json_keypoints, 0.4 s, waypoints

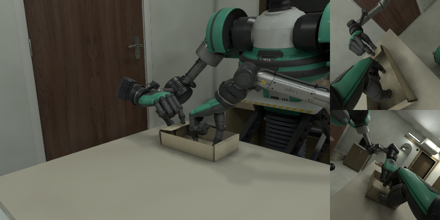R 440 -105 49, -12 62 -77, 1 78 63, 14, tips 15 26 124, 15 67 126, 7 43 74, -10 40 66, -21 39 59. L 444 5 16, 16 0 -99, -6 100 -1, 32, tips 10 -14 124, 15 -79 125, 6 -44 73, -10 -41 64, -22 -39 58. Base. Camera 1052 521 319, -65 -72 -25, -74 67 -3
{"right": {"points": [453.5, -179.4, 142.4, 439.6, -118.0, 38.9, 439.8, -91.6, 60.0], "thumb": [14.6, 26.4, 124.3], "index": [14.8, 67.1, 125.7], "middle": [6.6, 43.4, 74.5], "ring": [-9.8, 40.2, 66.5], "little": [-21.0, 39.4, 59.2]}, "left": {"points": [425.4, 5.9, 134.3, 442.7, 31.2, 15.4, 445.9, -20.4, 16.1], "thumb": [10.0, -14.5, 123.6], "index": [14.8, -78.6, 124.8], "middle": [6.2, -43.6, 72.7], "ring": [-9.7, -40.6, 64.3], "little": [-21.6, -39.1, 58.5]}, "base": [0.0, 0.0, 0.000]}

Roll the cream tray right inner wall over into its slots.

{"right": {"points": [455.4, -152.4, 151.1, 441.7, -109.9, 38.6, 442.1, -81.6, 53.8], "thumb": [15.2, 28.0, 124.4], "index": [14.7, 66.5, 125.8], "middle": [6.4, 43.2, 74.7], "ring": [-9.8, 40.2, 66.7], "little": [-21.3, 39.5, 58.9]}, "left": {"points": [428.8, 8.9, 114.1, 443.8, 38.4, -5.0, 447.6, -21.1, -4.4], "thumb": [14.8, -8.9, 124.0], "index": [15.0, -84.3, 125.3], "middle": [6.2, -43.6, 72.8], "ring": [-9.8, -40.7, 63.7], "little": [-21.4, -39.1, 58.6]}, "base": [0.0, 0.4, 0.001]}
